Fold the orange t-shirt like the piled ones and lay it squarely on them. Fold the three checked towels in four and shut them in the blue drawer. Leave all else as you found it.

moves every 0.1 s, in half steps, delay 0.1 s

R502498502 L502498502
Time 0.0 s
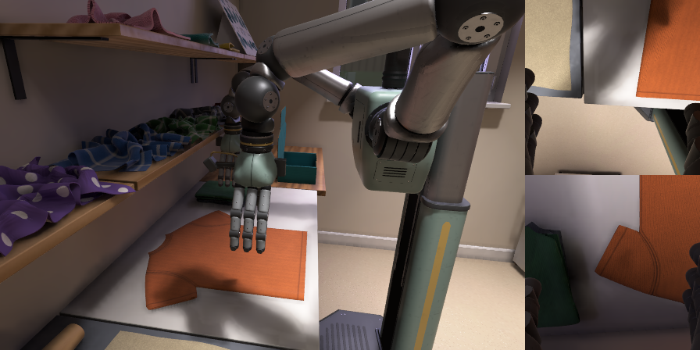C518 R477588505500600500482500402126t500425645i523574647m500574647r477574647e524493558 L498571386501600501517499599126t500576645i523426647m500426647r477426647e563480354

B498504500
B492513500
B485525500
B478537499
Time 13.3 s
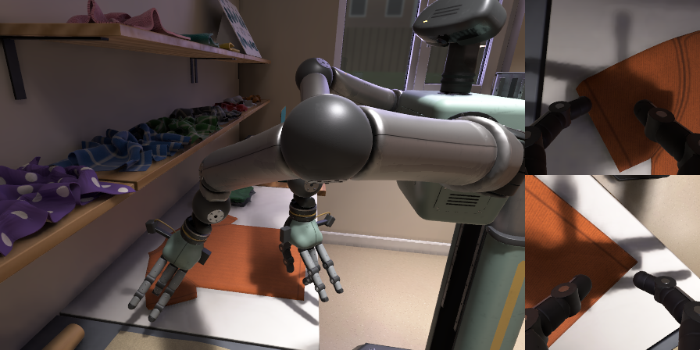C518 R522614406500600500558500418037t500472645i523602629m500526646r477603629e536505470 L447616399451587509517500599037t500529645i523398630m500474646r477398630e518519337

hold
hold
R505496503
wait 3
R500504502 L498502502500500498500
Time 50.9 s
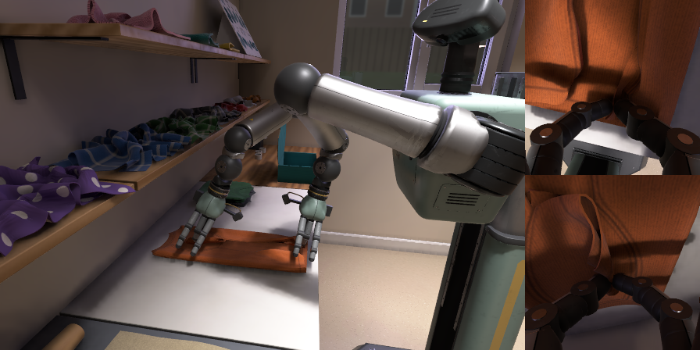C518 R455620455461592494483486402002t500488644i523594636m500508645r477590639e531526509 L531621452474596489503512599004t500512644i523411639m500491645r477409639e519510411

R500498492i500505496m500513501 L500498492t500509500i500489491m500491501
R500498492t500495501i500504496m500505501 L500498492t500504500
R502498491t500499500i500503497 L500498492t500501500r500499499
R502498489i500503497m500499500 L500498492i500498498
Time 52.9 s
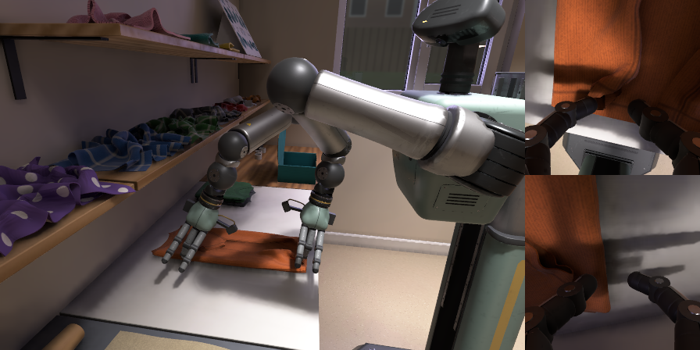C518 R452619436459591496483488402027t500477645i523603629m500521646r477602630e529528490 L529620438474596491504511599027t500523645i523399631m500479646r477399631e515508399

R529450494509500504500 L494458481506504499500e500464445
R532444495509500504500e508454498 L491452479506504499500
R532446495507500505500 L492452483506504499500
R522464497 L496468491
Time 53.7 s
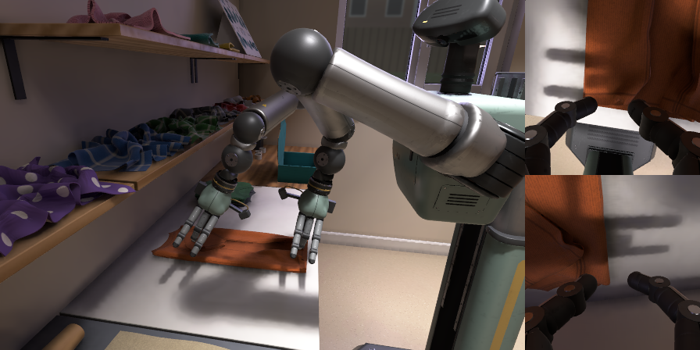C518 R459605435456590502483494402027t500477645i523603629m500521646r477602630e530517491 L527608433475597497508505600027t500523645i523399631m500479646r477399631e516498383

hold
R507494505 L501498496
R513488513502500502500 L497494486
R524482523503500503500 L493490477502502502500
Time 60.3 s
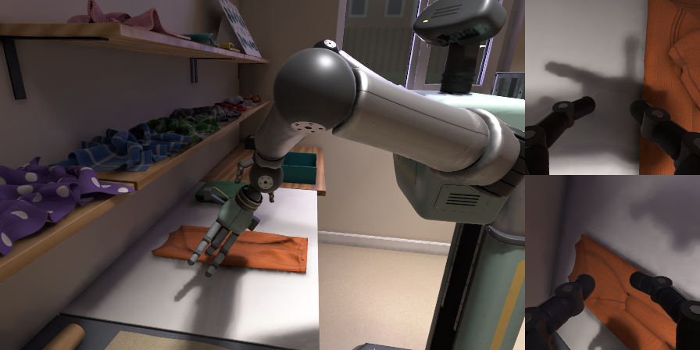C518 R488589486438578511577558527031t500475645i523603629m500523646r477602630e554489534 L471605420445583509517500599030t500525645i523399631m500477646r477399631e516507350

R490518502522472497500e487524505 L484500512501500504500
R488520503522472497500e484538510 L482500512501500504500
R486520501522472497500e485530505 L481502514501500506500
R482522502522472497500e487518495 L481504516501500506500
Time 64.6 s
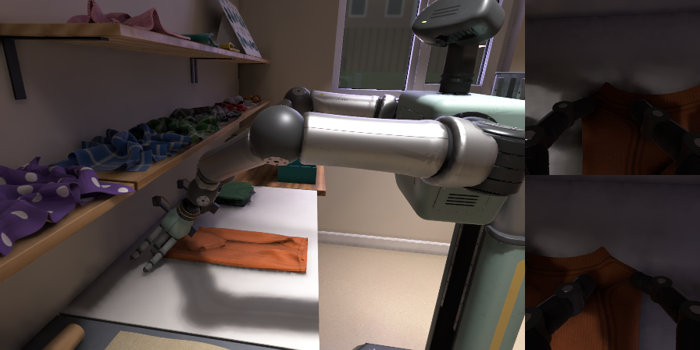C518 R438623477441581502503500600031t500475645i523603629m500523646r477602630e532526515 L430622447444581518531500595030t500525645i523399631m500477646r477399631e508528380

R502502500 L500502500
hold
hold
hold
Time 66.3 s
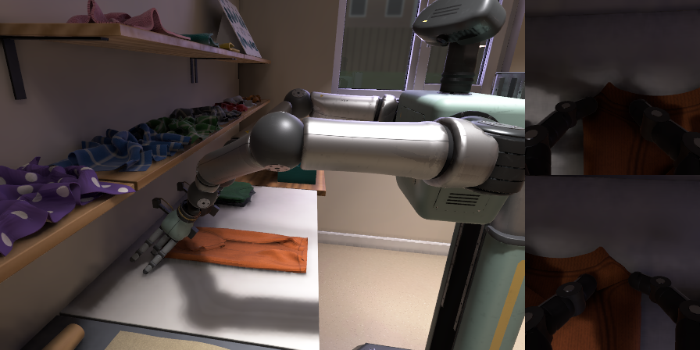C518 R437625477441580502503500600027t500477645i523603629m500521646r477602630e532527515 L429624447443581518531500595026t500524645i523400631m500480647r477399631e508530379

Rt500505500m500496500 Lt500496500m500505500
R503502497t500505500m500496500 L503504503t500496500m500505500
R503502497t500505500m500496500 L503504503t500496500m500505500
R501502496t500505500m500496500 L505502503t500496500m500505500
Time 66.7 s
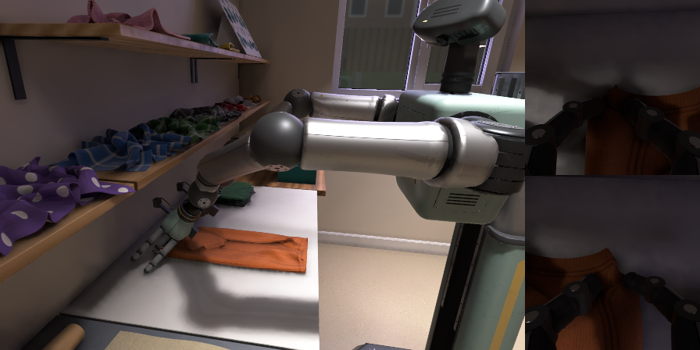C518 R437625477441580502503500600017t500482645i523603629m500517646r477602630e532527514 L430624447443581518531500595016t500519645i523400632m500486647r477399631e508530380

R501502496t500505500m500496500 L505502503t500496500m500505500
Rt500505500m500496500 Lt500496500m500505500
R503502497t500505500m500496500 L502504502t500496500m500505500
Rt500505500m500496500 L502504502t500495500m500505500
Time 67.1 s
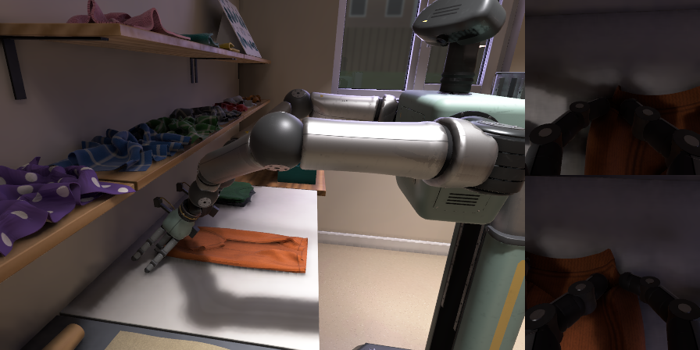C518 R437625476441580502503500600008t500487645i523603629m500513646r477602630e531528514 L430624448444581518531500595007t500516645i523400632m500491647r477399631e508530380

Rt500505500m500495500 Lm500505500
R502502500t500505500m500495500 Lt500495500m500506500
Rt500506500m500495500 Lt500495500m500506500
Rt500506499m500494499 L502504500t500494499m500506499
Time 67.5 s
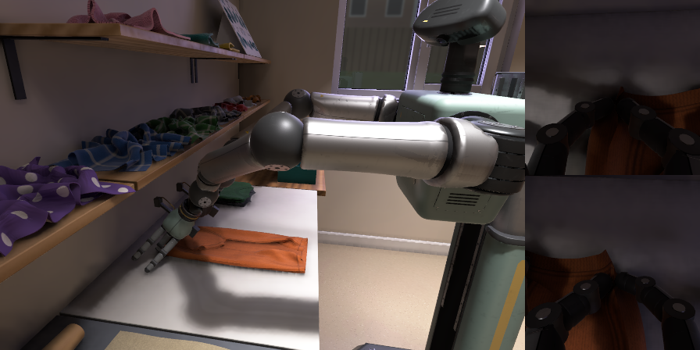C518 R437625476441580502503500600002t500491646i523603629m500510647r477602630e531528513 L430623448443580518531500595001t500513645i523400632m500494648r477399631e508530380

Rt500501499m500493499 L502504500500500498500t500493497m500511495r500498498
Rt500509496i500499501m500487494 Lt500480490i500500499m500530482r500501500
Rt500521489i500495504m500469482r500498502 Lt500469481i500503503m500543465r500504503
Rt500532479i500494505m500457466r500494505 Lt500466478i500505504m500547459r500506504
Rt500535476i500494505m500453461r500492507 Li500506504r500505504
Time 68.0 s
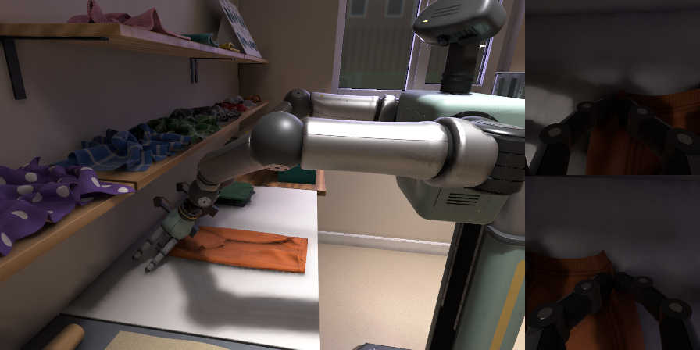C518 R437625476441580502503500600000t500491646i523601630m500509648r477602630e531527513 L430623448444581518531500595000t500512645i523403634m500496647r477404634e508530380

Ri500494505r500493506 Li500506504r500504503
R504502501i500494505r500494505 Li500507504m500546460r500504503
R506498501500500500500i500493505r500493505 L506500499i500507504r500505503
R510492500500500502500i500493504 L512494497502500502500i500507504
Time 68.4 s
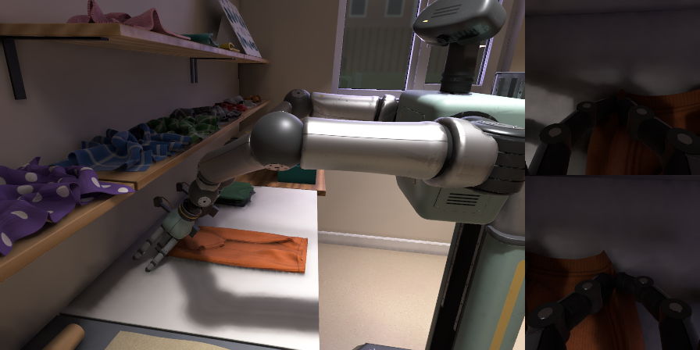C518 R437625476441580502503500600000t500492646i523594636m500509647r477595636e531527513 L430623448444581518531500595000t500512645i523410639m500496647r477406636e508530381

R516482497499500504500t500534477i500496503 L516486497503500505500i500507504r500505503
R520474496499500506500i500495503r500496503 L520478498503500505500i500506503r500507504
R522470497499500506500t500532479i500495503m500456465r500496502 L523474495503500505500t500469481i500505502m500544464r500507504
R526472496499500506500t500527484i500498501m500462474r500497502 L525472494502500508500t500474485i500505502m500538472r500507504
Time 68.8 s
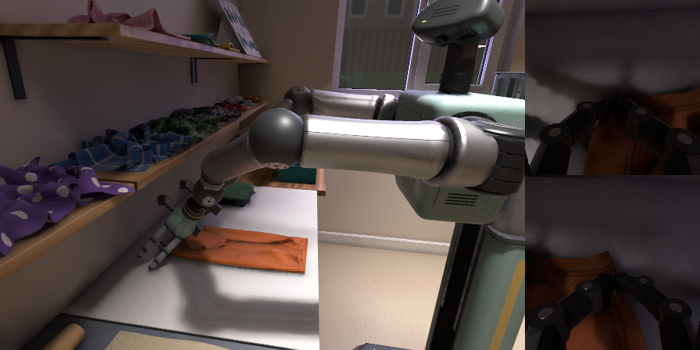C518 R440622475439579502503500600000t500492646i523588641m500508647r477590639e533525516 L433621448442579519531500595000t500512645i523418643m500496647r477412640e508528377

R528474498499500506500i500498501 L527476494501500506500t500479489i500507503m500531480r500507504
R528476496501500506500r500497501 L530476496503500503500t500483492i500505502m500526485r500506503
R530478496t500528483m500461473r500499500 L529478494i500501501
R529478494500500502500t500529483i500498501m500460472r500499500 L529478494500500502500i500499499
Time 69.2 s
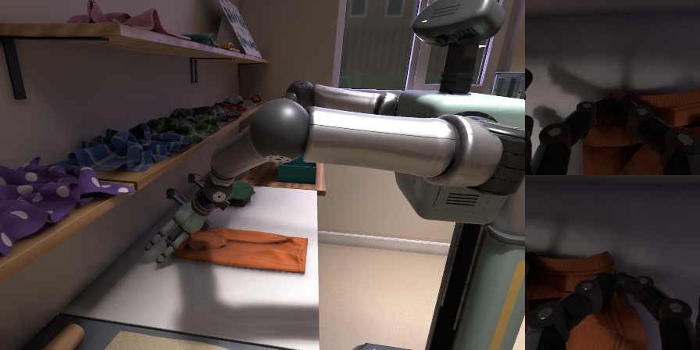C518 R445617475435576502503500600000t500491646i523584643m500509647r477586642e535520521 L438616447439576520531500595000t500512645i523425646m500496647r477420645e509523372

R532480495t500529482m500459471r500496502 L532478495i500498499
R534482495500500502500t500530482m500459470 L534480495500500502500r500501500
R532482495t500530481m500458469r500495502 L532484495500500502500
R529486494500500502500t500531480i500499500m500457468 L527486494500500502500i500499500
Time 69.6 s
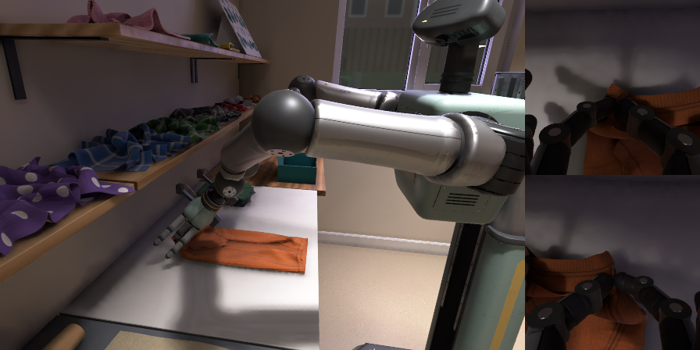C518 R452612474434575502503500600000t500492646i523582644m500509647r477582643e536516524 L445612446438575520531500595000t500512645i523424646m500496647r477422645e509520368

R524490497m500457467r500497501 L523490495500500502500
R518492498t500532479i500499500m500456466 L518492498
Ri500497501m500456465 L510496500
R504498499t500533478m500455464
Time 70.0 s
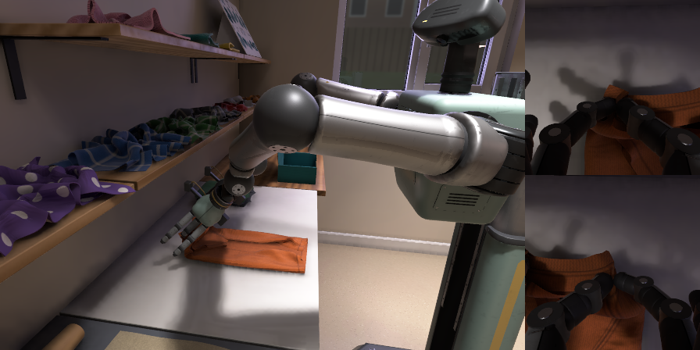C518 R457610473433574502503500600000t500492646i523581644m500509647r477579645e538514525 L450609445436574521531500595000t500512645i523423645m500496647r477423645e510518366

Rm500454463
Rt500534477m500454462 L502498500
R504498499 L504496499
R510494500 L510494498
R518492498 L518492496
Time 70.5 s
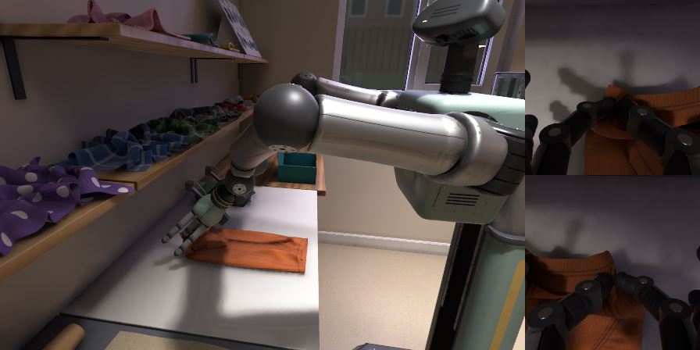C518 R457610472433575502503500600000t500492646i523578645m500509647r477578645e538514525 L450609445437575520531500595000t500512645i523423646m500496647r477423645e510518366

R530488496500500498500 L530488496500500498500
R537486492 L538484494
R543484493500500498500 L543484493499500496500
R547484492499500496500 L547486492501500496500
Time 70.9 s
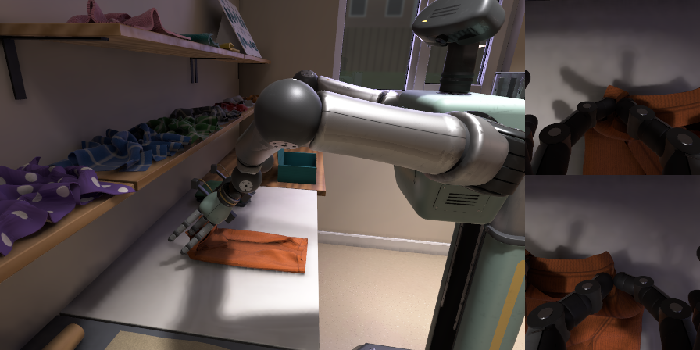C518 R463608472434575502503500600000t500492646i523578645m500509647r477578645e539512526 L455607444437575520531500595000t500512645i523423646m500496647r477423645e511516364

R547486492499500496500 L549486491501500496500
R547490492499500496500 L547488492
R549490491499500496500 L547490492499500496500
R549492491499500496500 L547492492499500496500
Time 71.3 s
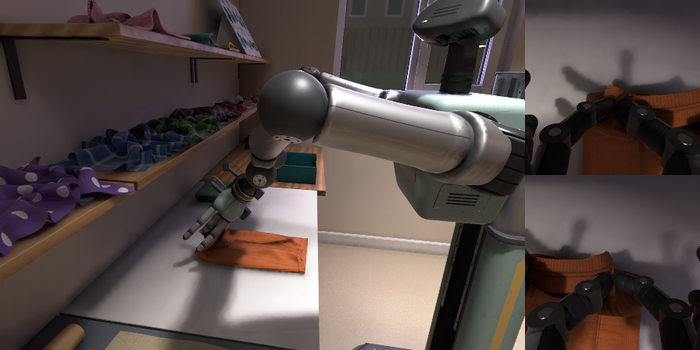C518 R473605470436577501503501600000t500492646i523578645m500509647r477578645e540509528 L466605442439577521531499595000t500512645i523423646m500496647r477423645e512513362

R549494491 L547494492499500496500e504486499
R549496491499500496500e503488497 L549496491499500496500
R547498492498500492500e503488497 L549498491499500494500
R547500492498500490500e502492500 L549498491498500492500
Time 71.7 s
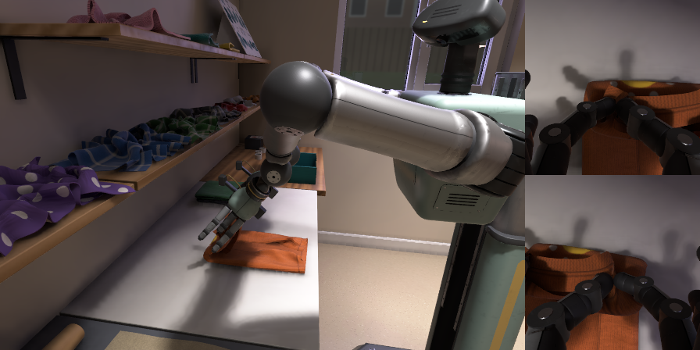C518 R483604468438578501503502600000t500492646i523578645m500509647r477578645e541507528 L476604440441578520531498595000t500512645i523423646m500496647r477423645e512510362

R550502493498500490500e502496502 L549502491498500490500
R550504493498500490500e502496502 L550504493500502490500
R550506493498500490500 L550506493500502490500
R549506491498500490500 L549506491498500490500
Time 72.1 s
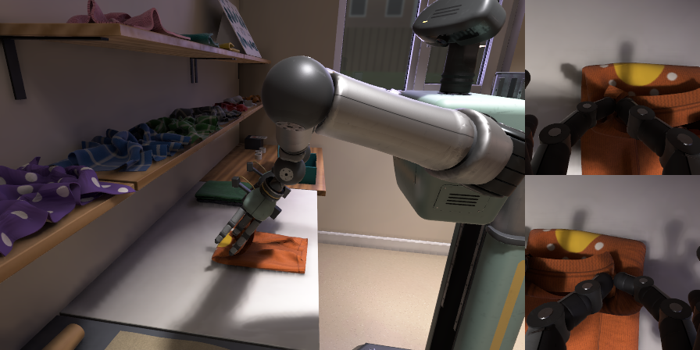C518 R494605467444583499503503600000t500492646i523578645m500508647r477578645e542505528 L487604439447582520531497595000t500512645i523423646m500496647r477423645e513509361

R549508491498498490500 L549508491497500488500
R547508492498498490500 L548508494498500490500
R548510494498500490500 L548508494500500490500
R548510494498500490500 L548508494500502490500
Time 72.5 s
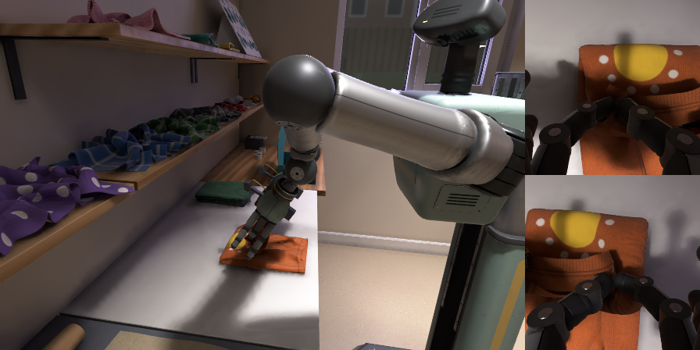C518 R504607465450586497503505600000t500492646i523578645m500508647r477578645e542505528 L497606437453586519531496595000t500512645i523423646m500496647r477423645e513509362

R547510492498500490500 L547510492498502490500
R545512492498500490500 L547514492497500488500e497504507
R546516494498498490500 L545516492499500488500e499504504
R546520494498498490500 L546518494500500490500
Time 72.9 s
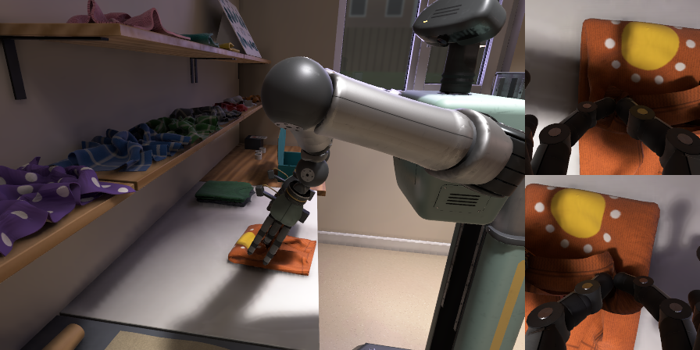C518 R514610463456590496503506600000t500492646i523578645m500508647r477578645e541505528 L507609435460590519531494595000t500512645i523423646m500496647r477423645e513509363

R543520493496500491500 L541518493500502490500
R536516494496500491500e498510500 L536516494500502492500
R528512496e498504498 L530514496499500494500
R520508498499500496500 L522510497499500494500
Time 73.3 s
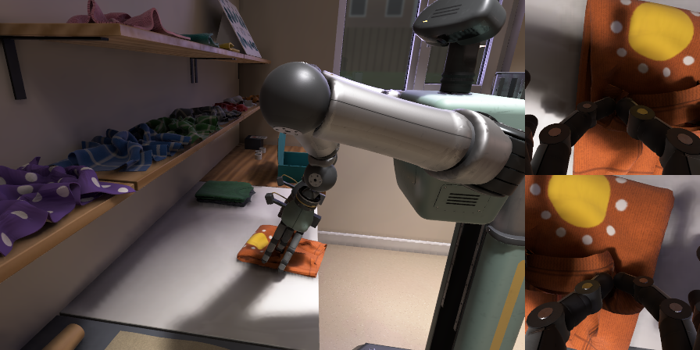C518 R523614462463592493503509600000t500492646i523578645m500508647r477578645e541508527 L516613434467592519531492595000t500512645i523423646m500496647r477423645e512511363

R512504499 L512504497
R506502499
hold
hold
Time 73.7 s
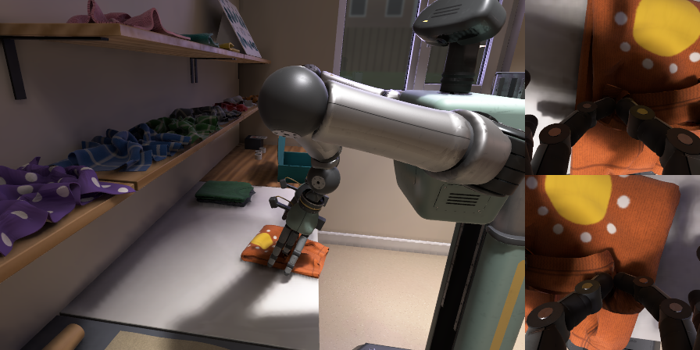C518 R526615462464593493503509600000t500492646i523578645m500508647r477578645e540508527 L519615434469593519531491595000t500512645i523423646m500496647r477423645e512512364

hold
L502498502
hold
hold
R498492500 L498494500500500502500
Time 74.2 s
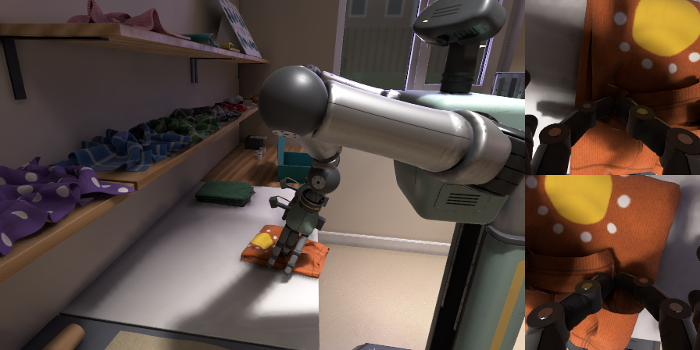C518 R526616462464593493503509600000t500492646i523578645m500508647r477578645e540508527 L519615434469593519531491595000t500512645i523423646m500496647r477423645e512512364

R494486501500500502500 L492486502501500504500
R488478503501500506500 L488478503501500506500
R482472502504500507500 L484472503500500508500
R478464503504500507500 L480466504500500508500
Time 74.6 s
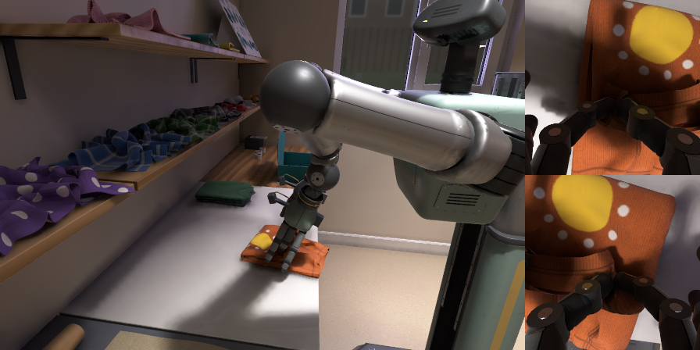C518 R524612462462592494503508600000t500492646i523578645m500508647r477578645e541507527 L516611434466592519531492595000t500512645i523423646m500496647r477423645e512511364

R479462505502500508500 L477462505500498508500
R479460505502500510500 L476460503500498510500
R479460505502500510500 L477458505500500510500
R478458503504502509500 L479458505502500510500
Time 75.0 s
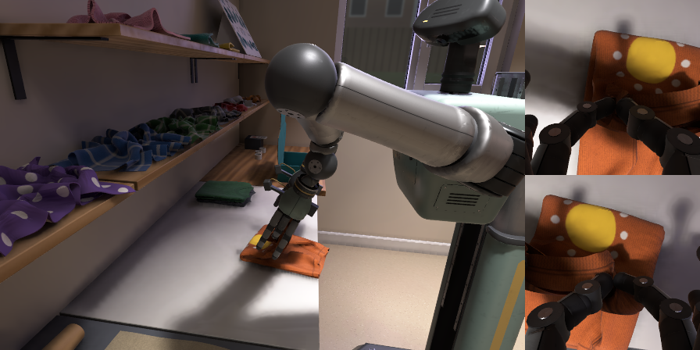C518 R518604463456590495503507600000t500492646i523578645m500508647r477578645e543501527 L511603435460590519531494595000t500512645i523423646m500496647r477423645e514505364

R479458505504502509500 L479458505502500510500
R480458502502500510500 L480458502500500510500e513470495
R480458504502500510500e517472502 L480458504500498510500
R482456504502500510500 L482458504500498510500
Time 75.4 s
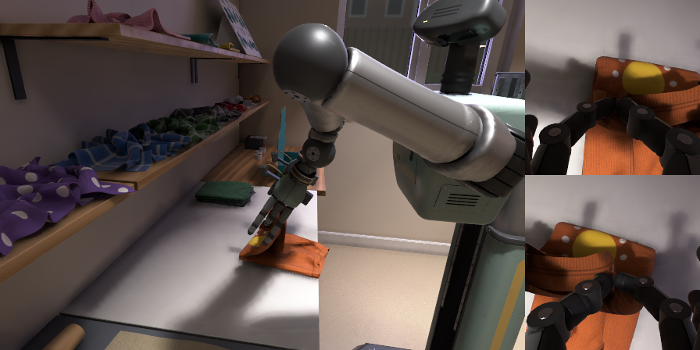C518 R513595464450586497503505600000t500492646i523578645m500508647r477578645e546496528 L506594436453586519531496595000t500512645i523423646m500496647r477423645e516499362

R482456504502500510500 L482456504502500510500
R480456504502502510500 L480456502502500510500
R482456502502502510500 L480456502502500508500
R482456502502500510500 L482456504500500510500e518468496
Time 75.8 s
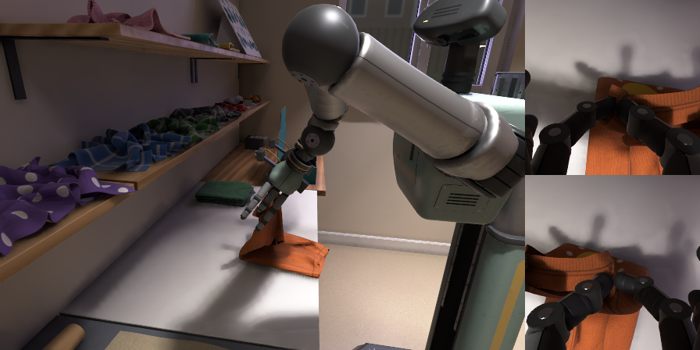C518 R508585465444583499503504600000t500492646i523578645m500508647r477578645e550490528 L501585437447583520531497595000t500512645i523423646m500496647r477423645e519494361

R484458503504500509500 L484458503500500510500e526456505
R484456503502500510500 L485458505500500510500e524462499
R484456503502500510500 L482456504502500510500e517476494
R482456504502500510500 L482456502502498508500
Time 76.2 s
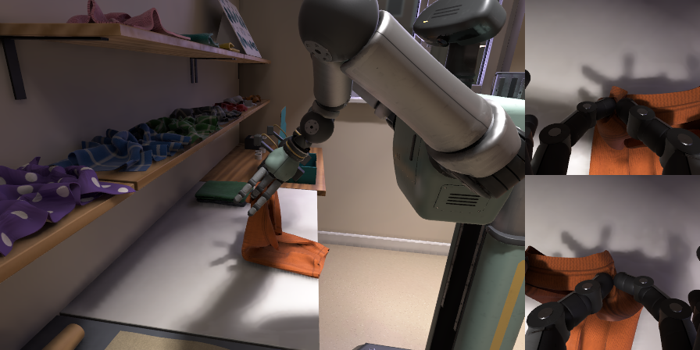C518 R504576465438579500503502600000t500492646i523578645m500508647r477578645e553485528 L497576438442579520531499595000t500512645i523423646m500496647r477423645e524486361

R482456502502500510500 L482454502502498508500
R484456503502500508500e524474499 L484456503502500510500
R486456503502500508500e533462493 L486456503502500510500
R486458503502500510500e527470494 L486458503502500510500
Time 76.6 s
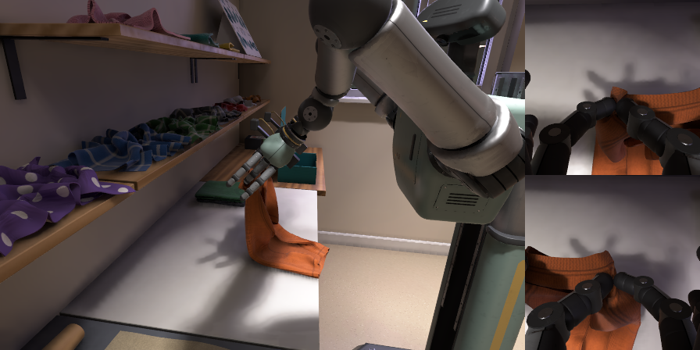C518 R500567466433574501503501600000t500492646i523578645m500508647r477578645e558480529 L493566438437574521531499595000t500512645i523423646m500496647r477423645e527482359

R484462501502500510500e516484499 L482462504502500510500
R482470504500500508500 L482470502502500508500
R480476504500500508500 L480474502502500508500
R480480504501500506500 L480478504502500508500
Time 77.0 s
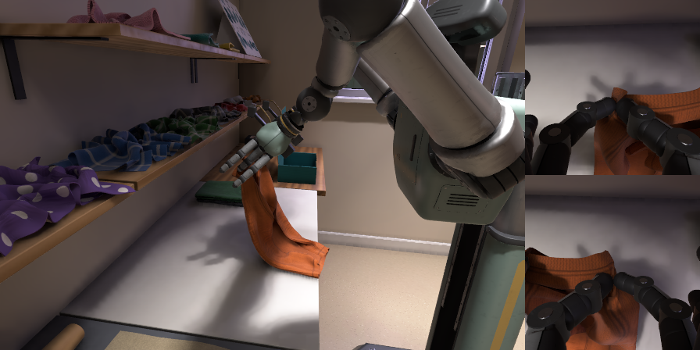C518 R496559467428570502503501600000t500492646i523578645m500508647r477578645e562476528 L488559439432570522531500595000t500512645i523423646m500496647r477423645e529480357

R480480504501500506500 L480480504501500506500
R480482504499500506500 L478482503501500506500
R480484502499500506500 L478486503501500506500
R478488503501500506500 L480490504501500504500
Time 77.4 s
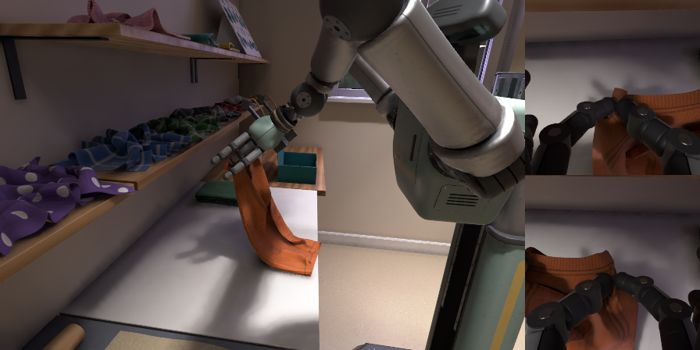C518 R491555468425567502503500600000t500492646i523578645m500508647r477578645e563476529 L483555440429567523531500595000t500512645i523423646m500496647r477423645e530480356

R480492504 L480492504501500504500
R484494503501500504500 L484494503503500503500
R490496502 L490496502
R496498501 L496498501500500502500
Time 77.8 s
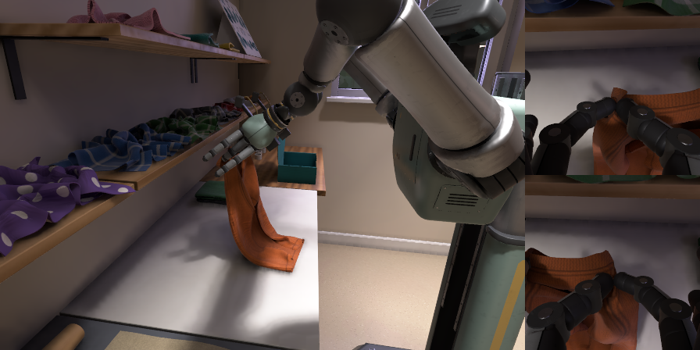C518 R486554469424564502503500600000t500492646i523578645m500509647r477578645e562477530 L479553441428565524531500595000t500512645i523423646m500496647r477423645e529481356

hold
hold
hold
hold
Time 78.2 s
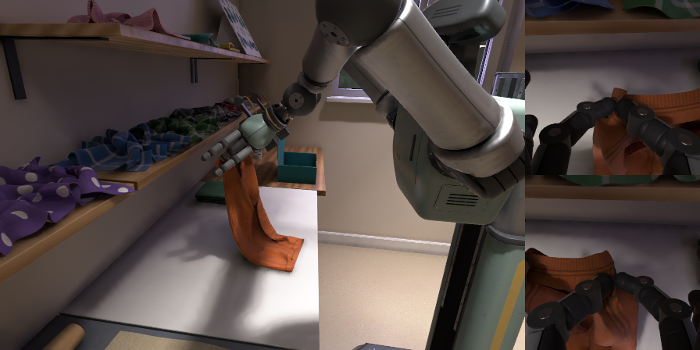C518 R486554469423564502503500600000t500492646i523578645m500509647r477578645e562477530 L478553441427564524531500595000t500512645i523423646m500496647r477423645e529481356

hold
R503498497
hold
hold
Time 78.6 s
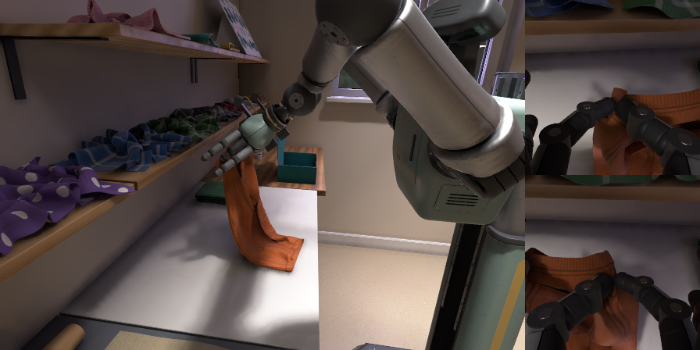C518 R486554468423564502503500600000t500492646i523578645m500509647r477578645e562477530 L478553441427564524531500595000t500512645i523423646m500496647r477423645e529481356

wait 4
R500502502500502500500 L500500502
R497506505500504500500 L497504505500502500500
R495514507500506498500 L493510506500506498500
R495518507500506498500 L492514508500506498500
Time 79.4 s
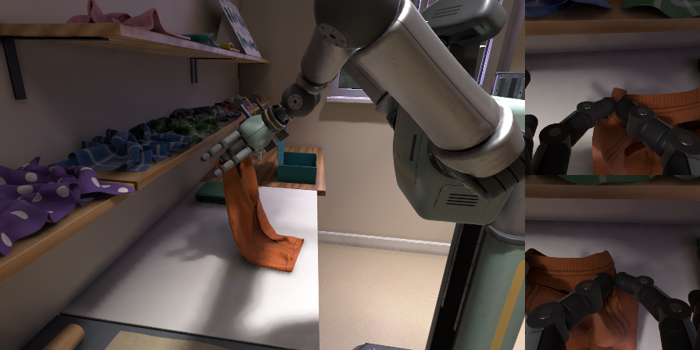C518 R485555469424564504505500600000t500492645i523578645m500509647r477578645e561478529 L478554442428564524532500595000t500512645i523423646m500496647r477423645e528482356

R493522508500506498500 L490516510500506498500e490512500
R492524510500508498500 L490518510500508498500e489514498
R492524512500508498500 L490520510500510498500
R494526510500508498500 L492522508500508498500
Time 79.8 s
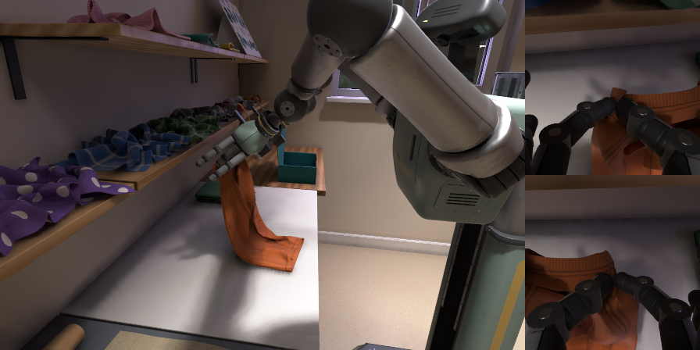C518 R483561471425566508510500599000t500492645i523578645m500509647r477578645e558479527 L475558444430566528537500593000t500512645i523423646m500496647r477423645e526485355

R495526507500506498500 L493522508500506498500
R495526507499504496500e489512494 L494524510498504498500
R494526510499502496500 L494524510497502497500
R494526510499502496500 L494526510
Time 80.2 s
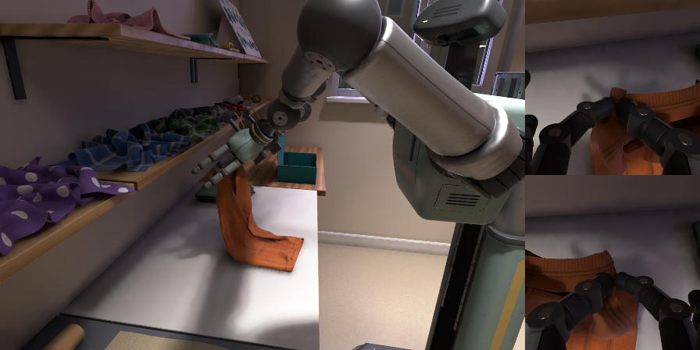C518 R481567473427568510514500599000t500492645i523578645m500509647r477578645e555482526 L473564446433568530541500591000t500512645i523423646m500496647r477423645e523489355

R494528510499500496500 L493526508499500496500
R493528506499500496500 L495528507499500496500
R495526505499500496500 L495528507497500497500
R497526505499500496500 L497528505497500497500
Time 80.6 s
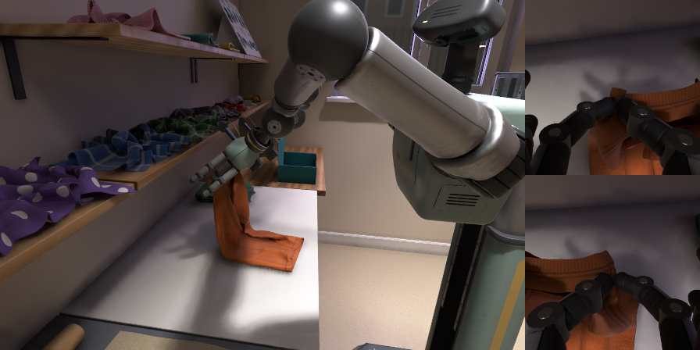C518 R479573475429570510515500599000t500492645i523578645m500509647r477578645e552486527 L471570448435570529541500591000t500512645i523423646m500496647r477423645e521492358

R499526504499500496500 L500526502499500496500
R502526502499500496500 L502524502499500496500
R508524498499500496500 L508524498499500496500
R513522495499500494500 L513524495499500494500
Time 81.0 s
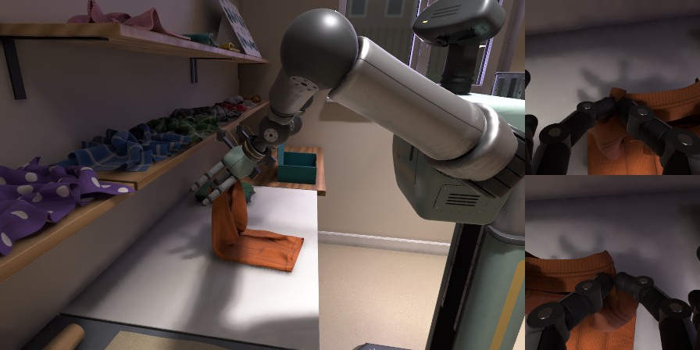C518 R479579476432572510515500599000t500492645i523578645m500509647r477578645e550489528 L471577448437572529541500591000t500512645i523423646m500496647r477423645e519495360

R519522494499500494500 L521524493499500494500
R525522492497500495500 L527522492497500495500
R529522492497500495500 L531522491497500495500e498502502
R531522491499500494500 L533522491499500494500e498502500
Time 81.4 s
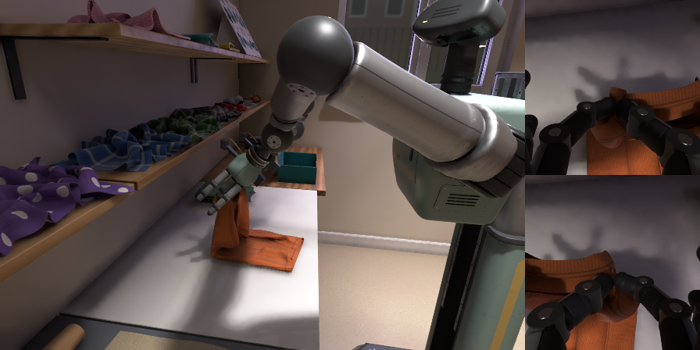C518 R483585474435576509515501599000t500492645i523578645m500509647r477578645e549491528 L475582447440575527541499591000t500512645i523423646m500496647r477423645e518497360

R531522491499500494500 L533522491499500494500e496508499
R531522491499500494500 L533522491499500494500e496508501
R529522492499500494500 L529522492499500494500e496508501
R527520492499500494500 L527520492499502494500e498506498
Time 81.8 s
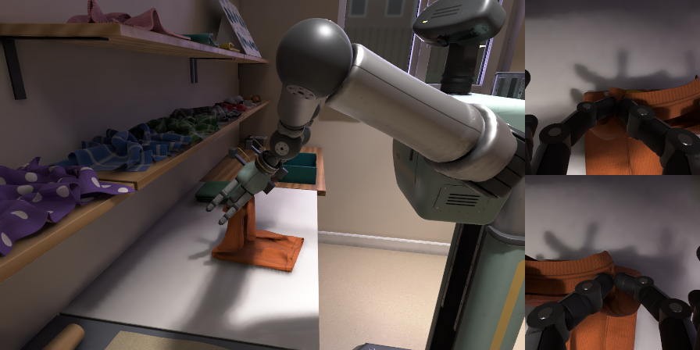C518 R490590472438578508515502599000t500492645i523578645m500509647r477578645e547493527 L482588445444578527541498591000t500512645i523423646m500496647r477423645e517498360

R525520492497500495500 L527520492499500494500e496508501
R525520492497500495500 L529520492498500492500
R525520494499500494500 L527522492498500492500
R525520492499498494500 L527522492499500494500
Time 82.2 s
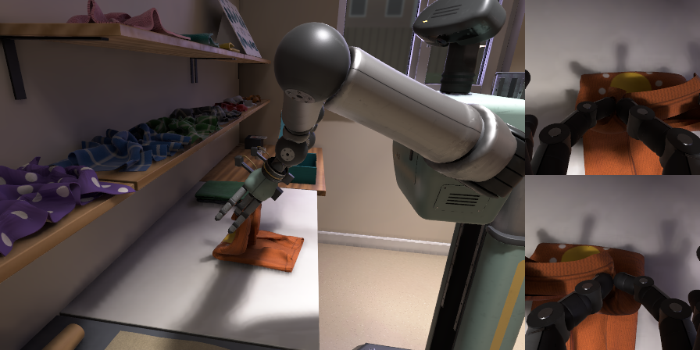C518 R495595471442581506515503599000t500492645i523578645m500509647r477578645e546494526 L487592443448581526541497591000t500512645i523423646m500496647r477423645e517499360

R525518492496500493500e497504497 L527520492499500494500
R527518494496500493500e497504497 L527518492497500495500
R527518492499500494500e493510497 L527520492496502493500
R527520492499500494500e491514498 L529520492498502492500
